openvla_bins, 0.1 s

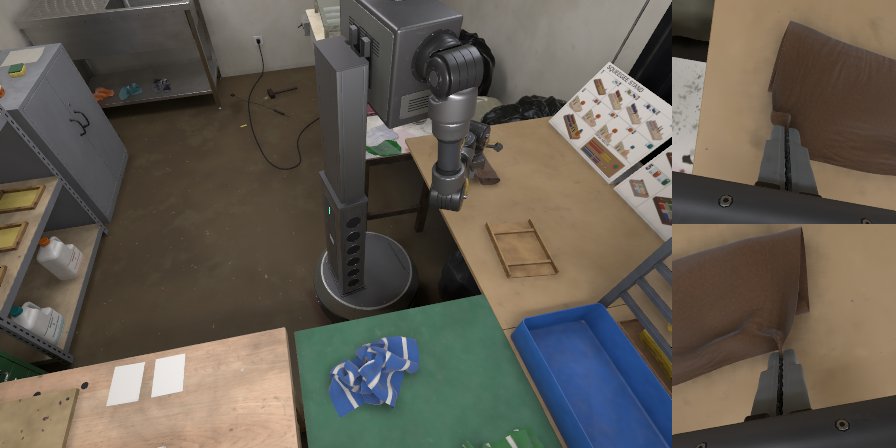R 529 -194 1416, 19 60 77, 13 77 -63, 2. L 512 -372 1563, 33 57 75, 13 76 -63, 2. Base. Camera 1864, -4 -63 -77

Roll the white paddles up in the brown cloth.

128 128 128 128 128 128 0 128 128 128 128 128 128 12 128 128 128
